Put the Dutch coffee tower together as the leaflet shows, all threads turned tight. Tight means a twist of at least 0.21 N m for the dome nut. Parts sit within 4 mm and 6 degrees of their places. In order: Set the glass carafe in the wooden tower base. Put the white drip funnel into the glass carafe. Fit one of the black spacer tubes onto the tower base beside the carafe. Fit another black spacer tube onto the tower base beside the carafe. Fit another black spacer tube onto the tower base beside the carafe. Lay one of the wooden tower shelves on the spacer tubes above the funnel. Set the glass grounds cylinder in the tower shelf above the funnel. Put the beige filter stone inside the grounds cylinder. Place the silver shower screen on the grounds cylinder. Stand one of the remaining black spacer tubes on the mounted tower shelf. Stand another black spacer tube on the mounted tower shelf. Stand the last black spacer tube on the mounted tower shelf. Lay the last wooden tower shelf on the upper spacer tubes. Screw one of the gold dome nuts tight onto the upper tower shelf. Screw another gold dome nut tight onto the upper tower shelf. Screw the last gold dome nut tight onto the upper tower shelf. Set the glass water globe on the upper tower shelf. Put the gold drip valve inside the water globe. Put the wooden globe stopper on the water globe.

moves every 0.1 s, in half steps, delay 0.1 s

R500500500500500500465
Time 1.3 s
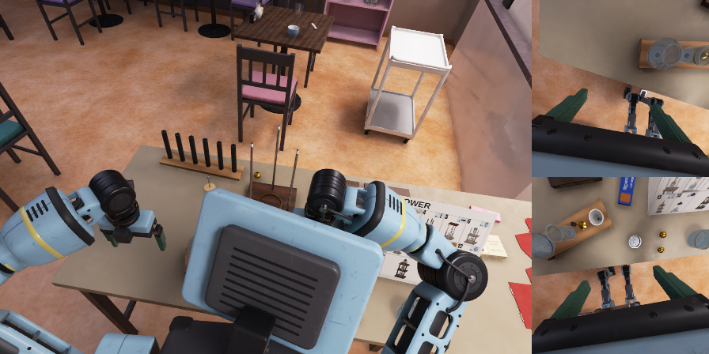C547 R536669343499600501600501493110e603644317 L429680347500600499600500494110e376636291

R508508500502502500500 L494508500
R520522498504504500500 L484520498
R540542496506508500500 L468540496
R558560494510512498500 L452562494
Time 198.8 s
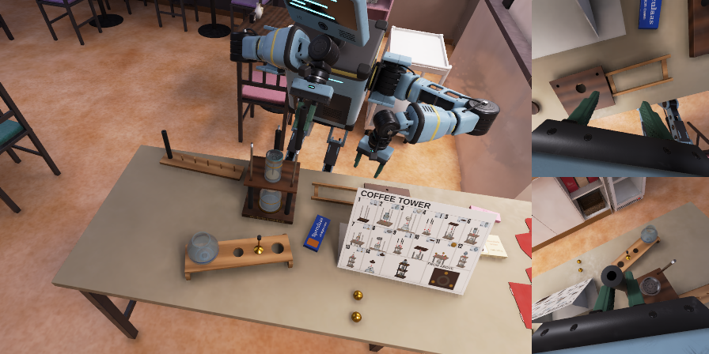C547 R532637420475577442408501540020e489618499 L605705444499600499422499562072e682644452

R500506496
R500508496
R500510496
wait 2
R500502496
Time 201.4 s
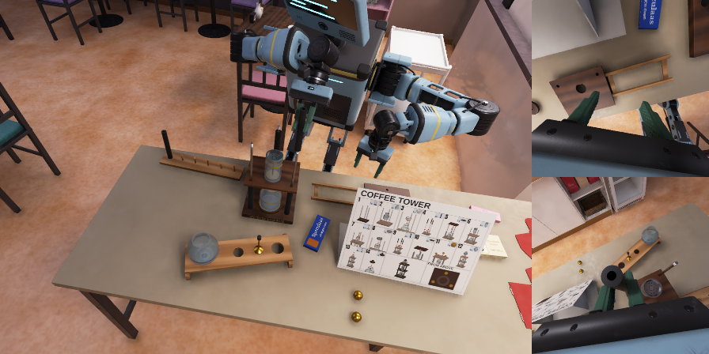C547 R531637418475577441408501540020e489618499 L605705444499600499422499562072e682644452

R500504498
R500506498
R500506500
hold
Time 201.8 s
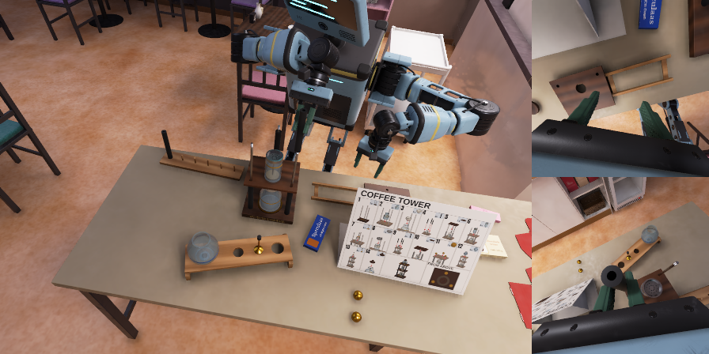C547 R531638418475578442408501540020e489618499 L605705444499600499422499562072e682644452

hold
R500500500
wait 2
R500502500
R500506500
R500506500
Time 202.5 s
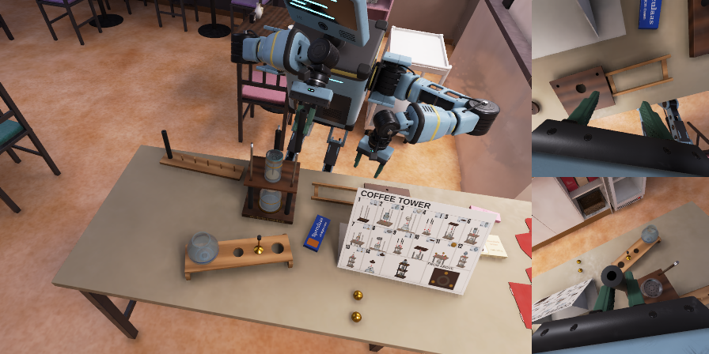C547 R531639418475578442408501540020e489618499 L605705444499600499422499562072e682644452

R500506500
hold
hold
hold
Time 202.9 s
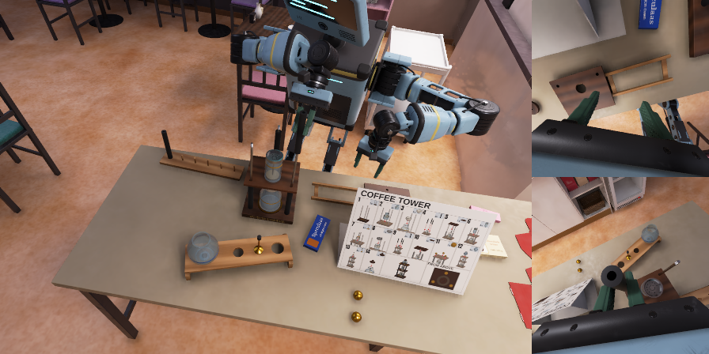C547 R532640418475578442408501540020e489619499 L605705444499600499422499562072e682644452

R500512500500500500506
R500530500
R500558500
R500596498
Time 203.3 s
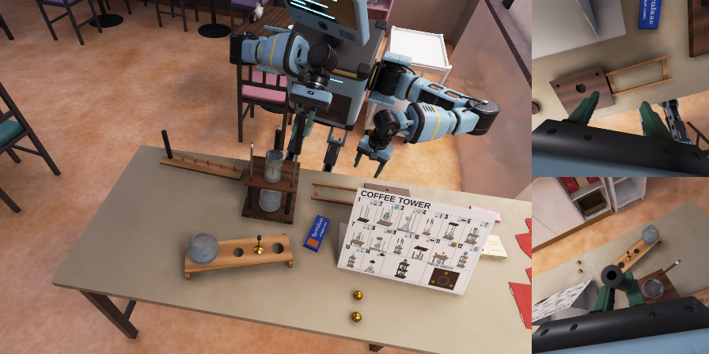C547 R532642418475576440408501540020e488620499 L605705444499600499422500562072e682644452

R496600496
R498592502
R498592502
R498590500
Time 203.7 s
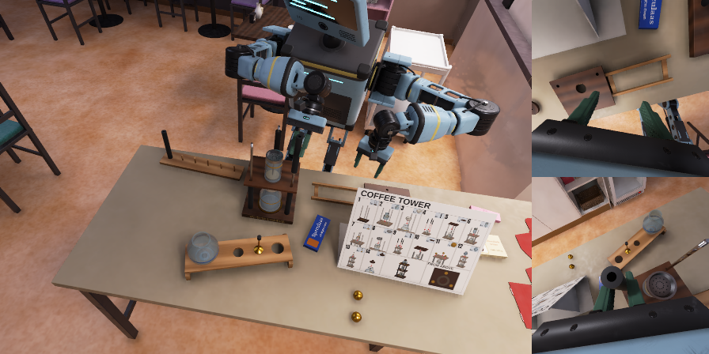C547 R532665418475577442408501539020e484630496 L605705444499600499422499562072e682644452

R498578500
R498560502
R498534502
R498516500500500498518
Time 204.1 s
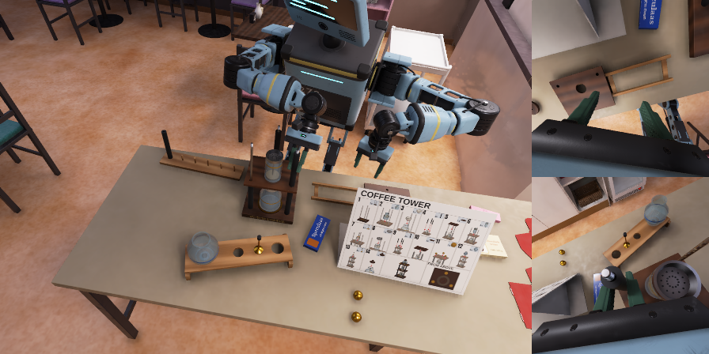C547 R532680418475578442408500539020e483638495 L605705444499600499422499562072e682644452

R498506500
hold
hold
hold
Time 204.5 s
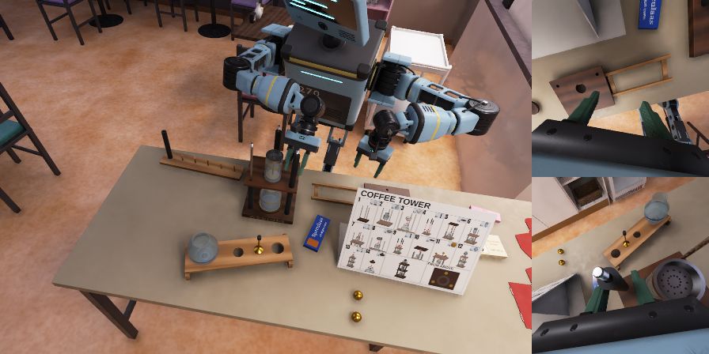C547 R531682418476578442408501539038e482639495 L605705444499600499422499562072e682644452

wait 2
R504492508
R508482516
R512466528
R516454540
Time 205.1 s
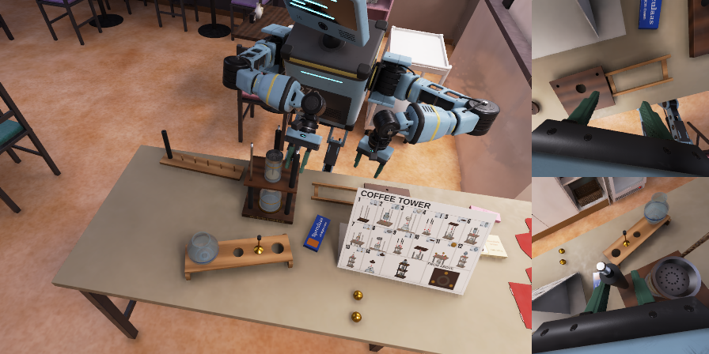C547 R532680420476578442408501539038e482638495 L605705444499600499422499562072e682644452

R514446544500502502500
R506444544
R480446536500506500500
R448448528500510500500
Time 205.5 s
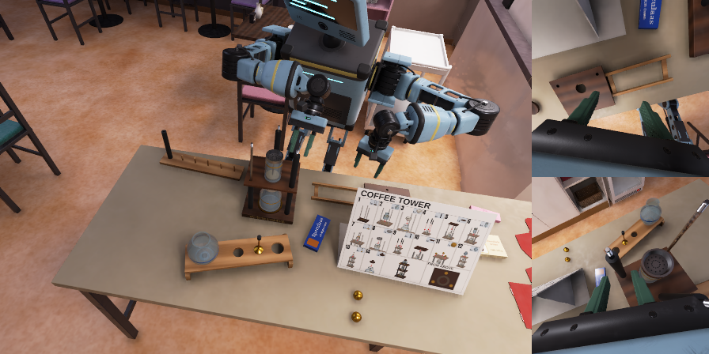C547 R535668429475577442408500540038e481631498 L605705444499600499422499562072e682644452

R422452522502512500500
R410458519500514500504
R406472521500516500500
R406488525500516500500
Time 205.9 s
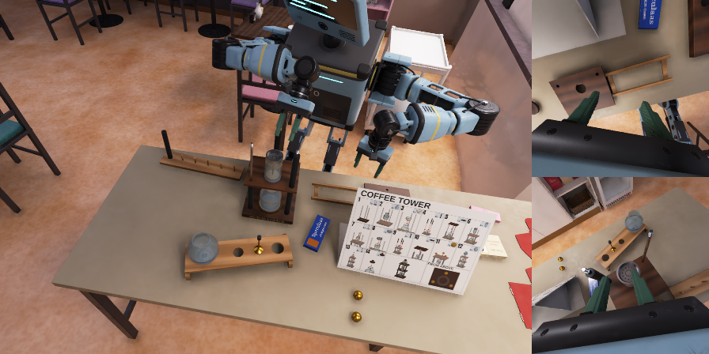C547 R520658434470577444412501548042e471626505 L605705444499600499422499562072e682644452

R408508531500516502500
R410526537500516502500
R412540543502516500500
R414548545500516500500
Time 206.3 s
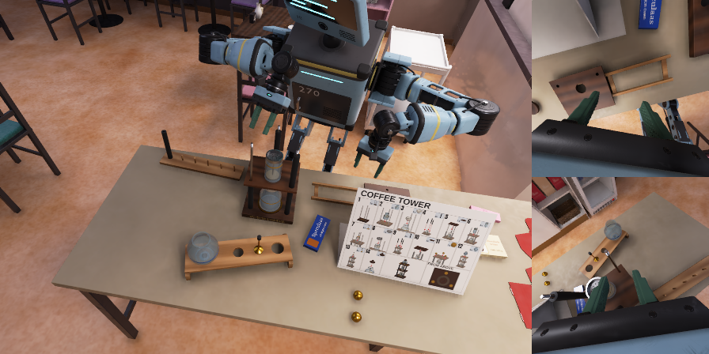C547 R499659442463577448419500558042e458628515 L605705444499600499422499562072e682644452

R414550545500516500500
R414550547500516500500
R414550547500516500500
R414550545500516502500
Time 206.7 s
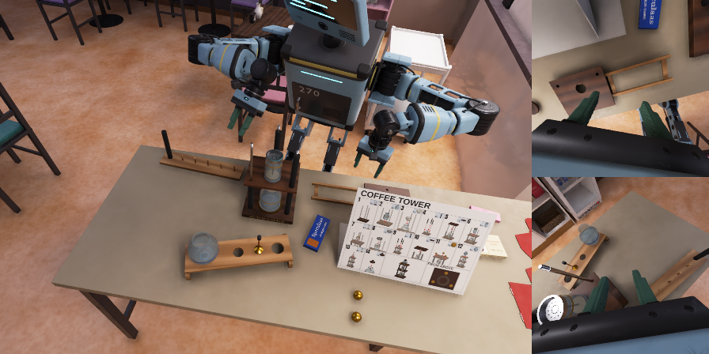C547 R480670452457577453426501568042e446636529 L605705444499600499422499562072e682644452

R414550545502516502500
R414550547502516500500
R416550549500516500500
R418552549500516500500
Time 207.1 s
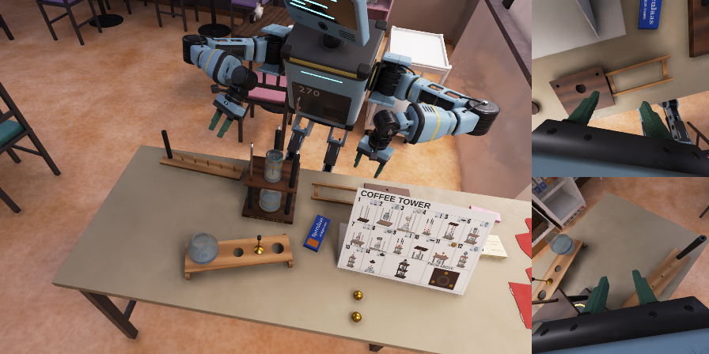C547 R460681462452577459435500576042e437643544 L605705444499600499422499562072e682644452

R418552551500516500500
R420550553500514500500
R422550556500514502500
R422552556500514502500
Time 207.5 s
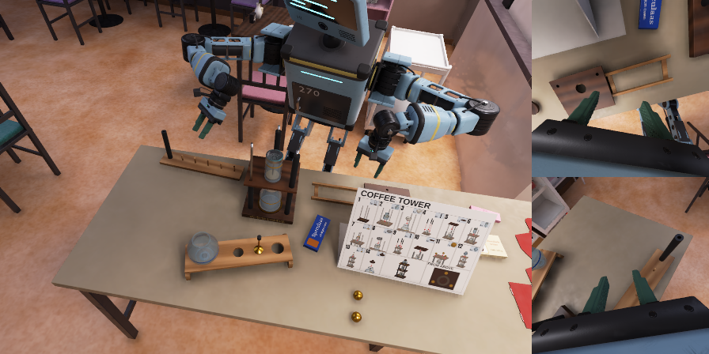C547 R442692474447577464444500583042e433649561 L605705444499600499422499562072e682644452

R422552556500514500500
R422552556500516500500
R424550554500514500500
R430546550500512500500
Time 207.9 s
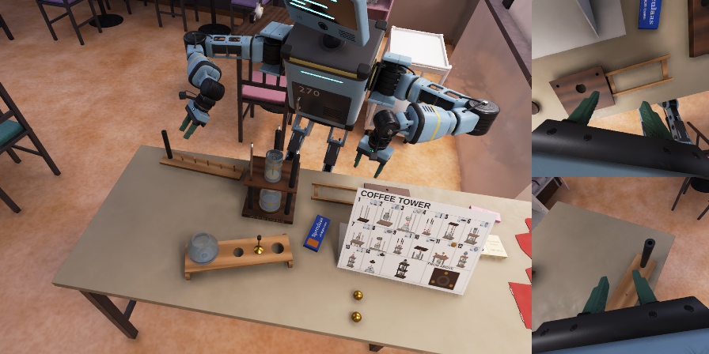C547 R424704487443577471454500589042e433654576 L605705444499600499422499562072e682644452

R448534538500510502500
R468522524500506502500
R486510510
R496502504500502500500
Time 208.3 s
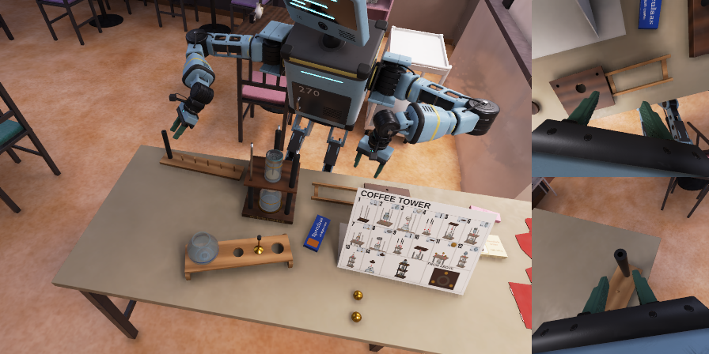C547 R413712495441577475461500592042e434655584 L605705444499600499422499562072e682644452

hold
hold
hold
R494506498
R488514496
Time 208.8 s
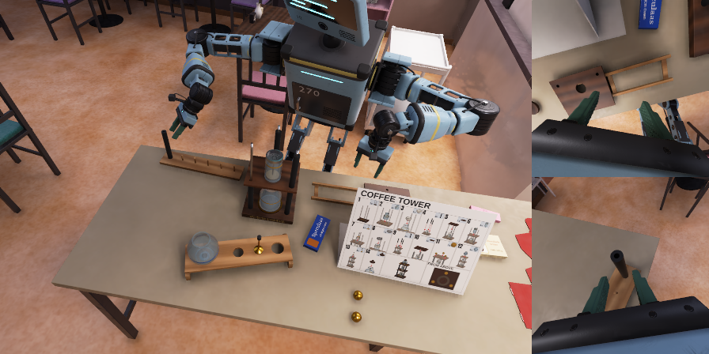C547 R412712496440577475462500592042e434655584 L605705444499600499422499562072e682644452

R480526494e498498492
R472534492
R468536490
R470538492
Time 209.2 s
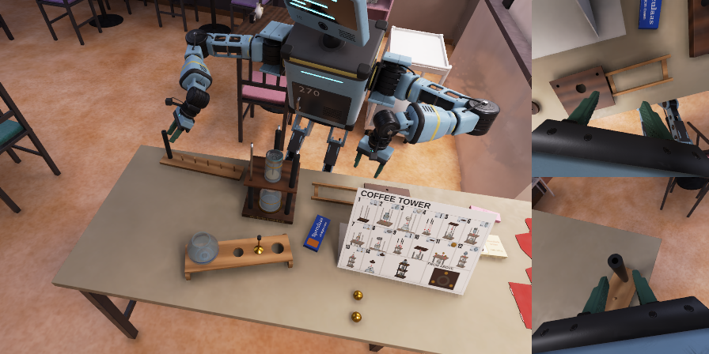C547 R408717494440576475462500592042e434656582 L605705444499600499422499562072e682644452

R476528494
R484518496
hold
hold
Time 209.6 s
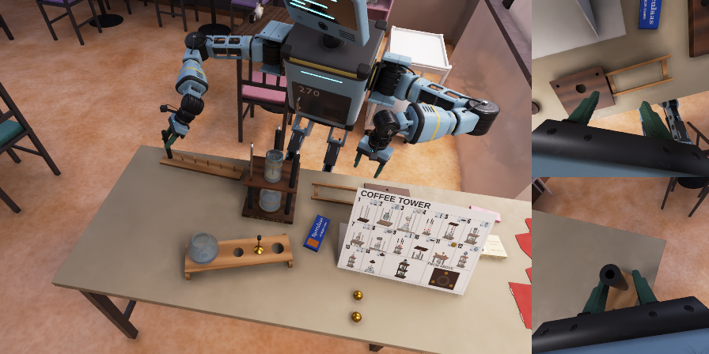C547 R402724493440576476462500592042e433657580 L605705444499600499422499562072e682644452

R500500500500500500471
hold
hold
hold
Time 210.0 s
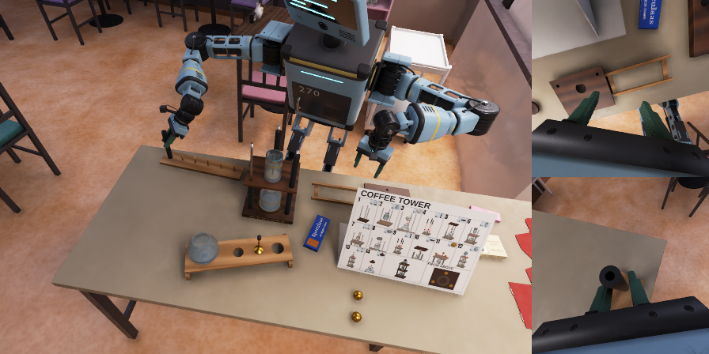C547 R402724493440576475461500592021e433657580 L605705444499600499422499562072e682644452

hold
R500494502
R500486500500500500490
R500474500
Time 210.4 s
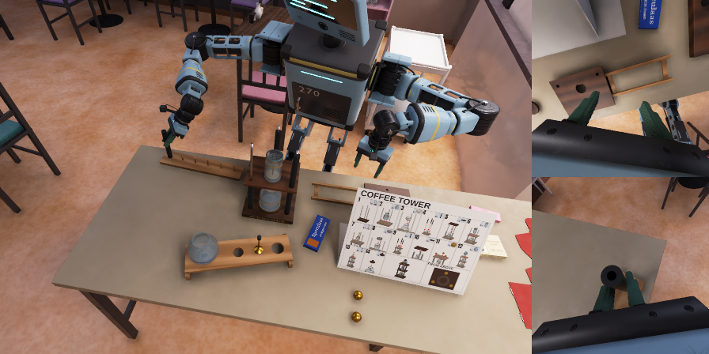C547 R402723493440576475461500592020e433657580 L605705444499600499422499562072e682644452

R500464500
R500460500
R500462500
R500470498
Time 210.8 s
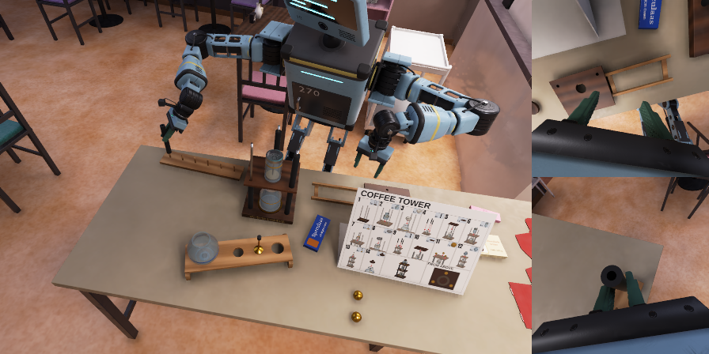C547 R402715493441576475461500592020e433656582 L605705444499600499422499562072e682644452

R500482500
R500492500
hold
hold
